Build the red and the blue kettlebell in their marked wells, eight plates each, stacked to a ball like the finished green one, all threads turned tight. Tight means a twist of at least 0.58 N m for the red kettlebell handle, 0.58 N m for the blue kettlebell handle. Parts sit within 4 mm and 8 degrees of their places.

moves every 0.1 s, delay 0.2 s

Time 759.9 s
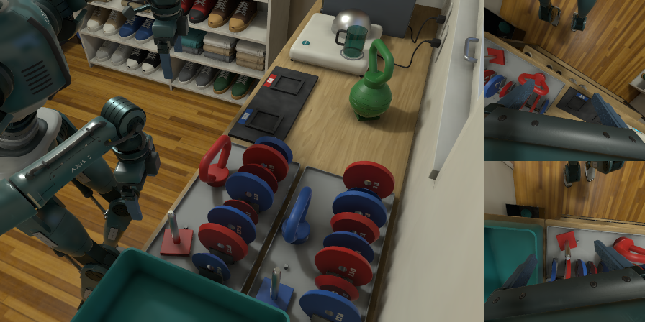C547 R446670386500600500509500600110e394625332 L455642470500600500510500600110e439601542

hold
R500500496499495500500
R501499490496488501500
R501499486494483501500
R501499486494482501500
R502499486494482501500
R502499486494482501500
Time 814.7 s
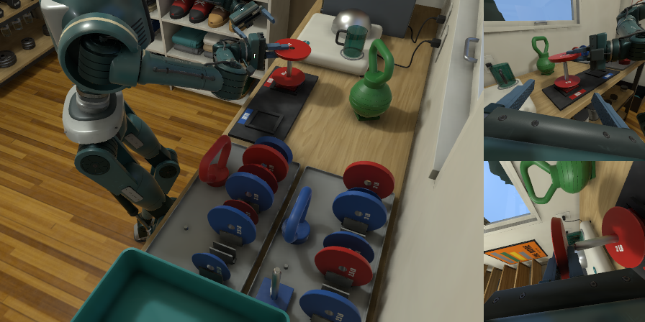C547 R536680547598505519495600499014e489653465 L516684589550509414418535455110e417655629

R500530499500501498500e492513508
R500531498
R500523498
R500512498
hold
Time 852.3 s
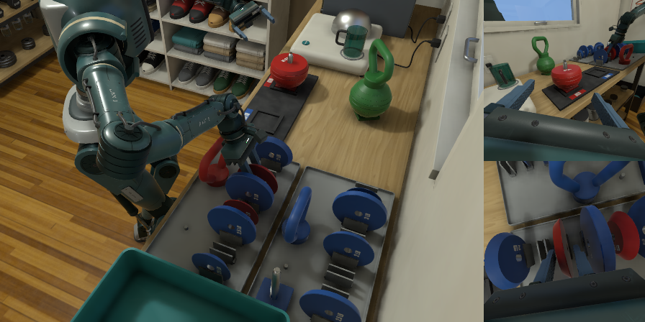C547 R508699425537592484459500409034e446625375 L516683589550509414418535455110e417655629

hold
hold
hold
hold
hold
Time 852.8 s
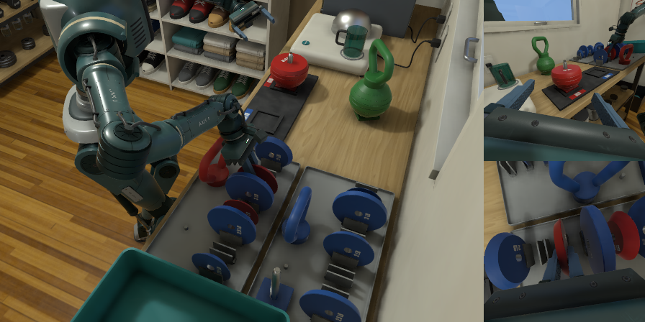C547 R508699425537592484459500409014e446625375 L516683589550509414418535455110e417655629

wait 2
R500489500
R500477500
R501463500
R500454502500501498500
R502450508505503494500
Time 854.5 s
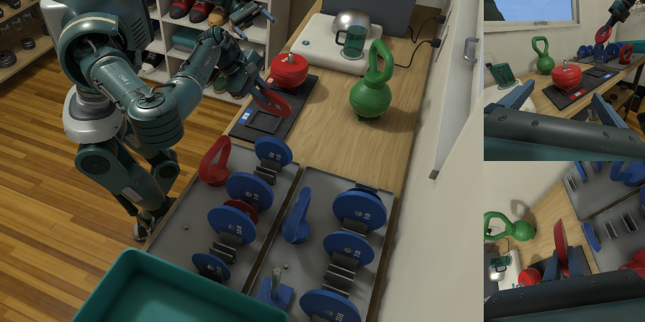C547 R518661465565575509453550427014e465614387 L516684589550509414418535455110e417655629

R514497555514505488500e539501543
R513498555514505487500e537507546
R512499554513505487500e534512550
R512500554513505487500e530515553
R512500554514505487500e525518554
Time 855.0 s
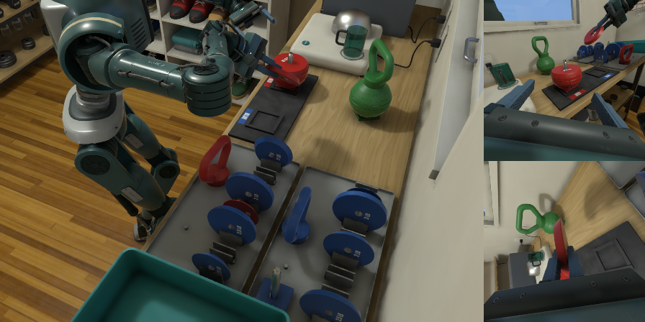C547 R525661494580556519460575447014e486616410 L516684589550509414418535455110e417655629

R512502554514505487500e520520556
R511502553514505487500
R511505552513505487500
R511505551513505487500
R510510549514504487500
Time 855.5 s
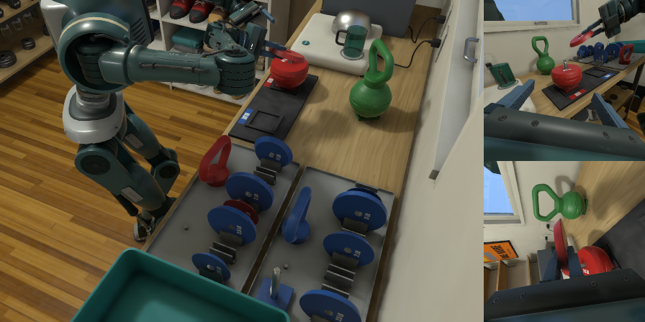C547 R531664523592533522474592471014e496627440 L516684589550509414418535455110e417655629

R510514545514504486500e494529550
R508522537514504486500e489533547
R506525528513504487500e486533539
R503518514508503491500
hold
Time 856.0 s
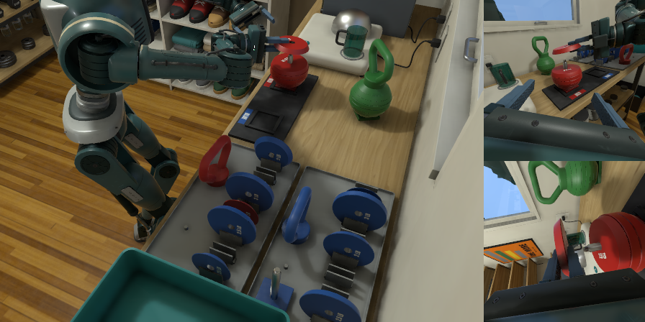C547 R536674546598507520494600496014e492644465 L516684589550509414418535455110e417655629

hold
hold
R500504500500500499500
R499510501
R499512500
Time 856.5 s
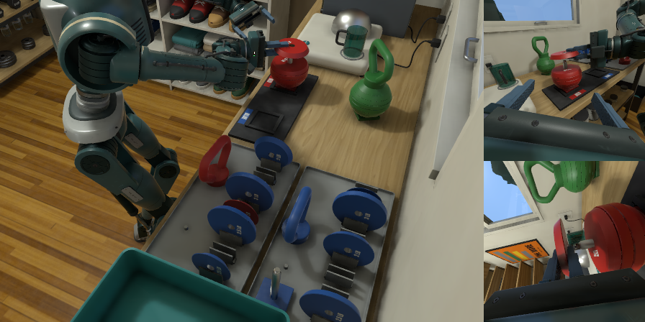C547 R536676547598504519496600499014e491646467 L516684589550509414418535455110e417655629

R500510500
R500510500
R499509500
hold
hold
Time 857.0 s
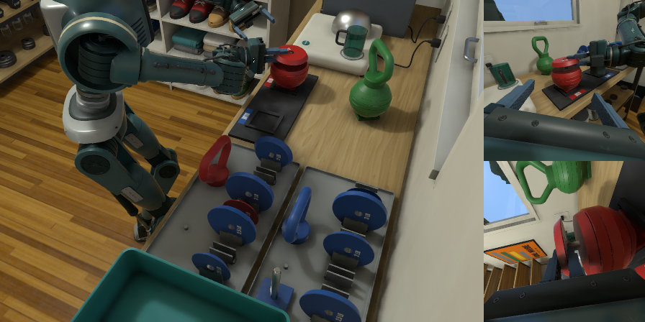C547 R536683547598504519496600499014e489650468 L516684589550509414418535455110e417655629

hold
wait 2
R500499499500500499510
R500499499500500499508
hold
hold
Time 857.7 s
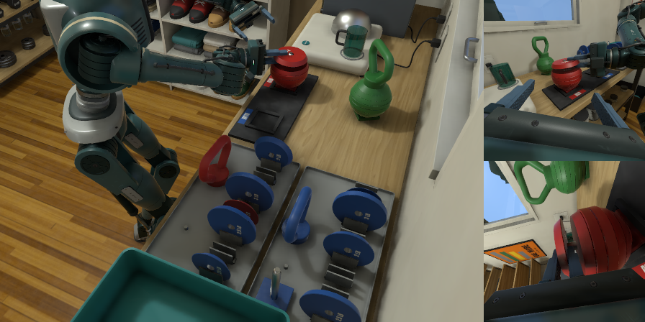C547 R536684547598504520496600499024e489650468 L516684589550509414418535455110e417655629

R495499498
R487499496
R476500495e500501500
R466501494e499502501
R463501491498499503500
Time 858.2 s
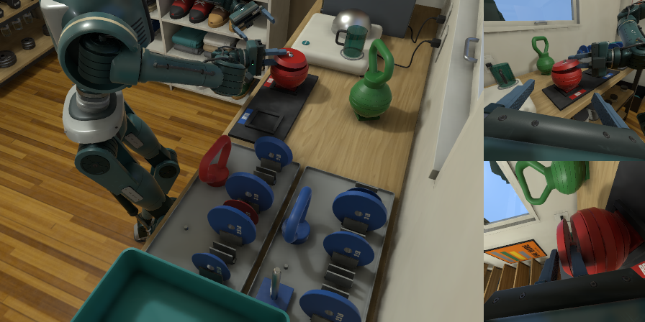C547 R533684546598504519496600499022e489651467 L516684589550509414418535455110e417655629

R468501486493499509500
R477499475489499513504
R485496463488498515500
R491493453489497516505e512478453
R496491447489497516500e510472445
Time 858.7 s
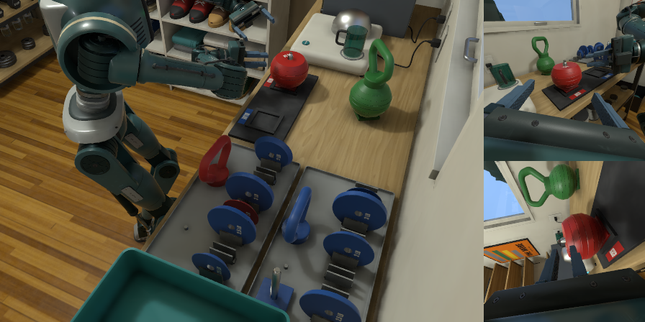C547 R517684537596519520483598488026e492648458 L516684589550509414418535455110e417655629

R499491445489496515500e504471441
R501492445489496515500
R501494444489495515503
R501495443489495514500
R501495443489494514500e475470435
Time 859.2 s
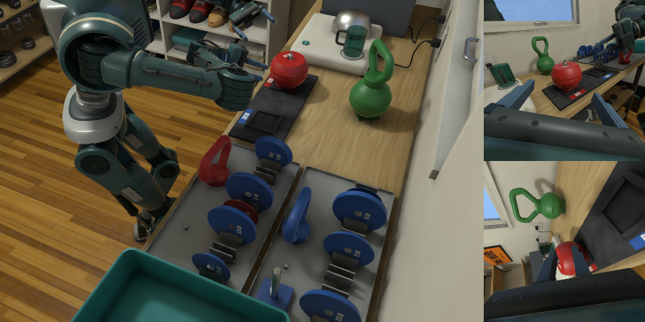C547 R516679510585548520459585467031e493633426 L516684589550509414418535455110e417655629

R500496444489494514500
R498498443489494513503
R496499443489494513500
R495499443489494513500
R492500444489493512500
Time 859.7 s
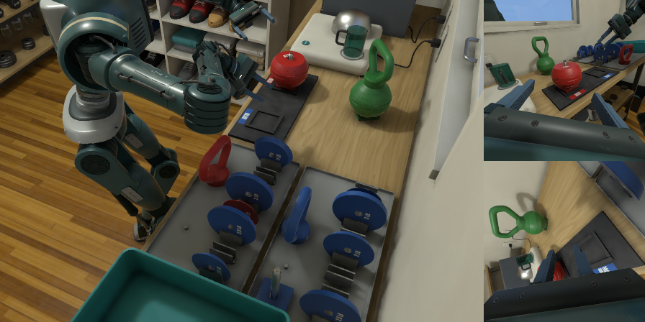C547 R516677479569571516446565447034e475622394 L516684589550509414418535455110e417655629

R489502443489493511500
R487502443489493510500
R485501443489493509500
R483501444489493508500
R480501445488493508500
